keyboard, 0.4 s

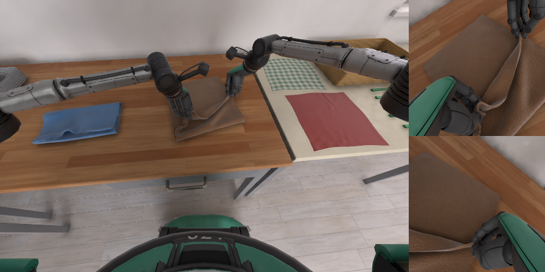R 111 428 484, -10 94 -31, -34 26 90, 0, tips 15 48 121, 20 60 126, 4 51 122, -13 52 122, -27 54 109. L -53 424 366, 22 93 -31, 8 -33 -94, 0, tips 14 -42 123, 21 -56 125, 4 -57 125, -13 -52 122, -28 -54 110. Base. Head 0 49. Camera 1267, 0 84 55, 100 0 0

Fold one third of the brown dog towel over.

R> a1 f5 w3 L> f2 w2 q1
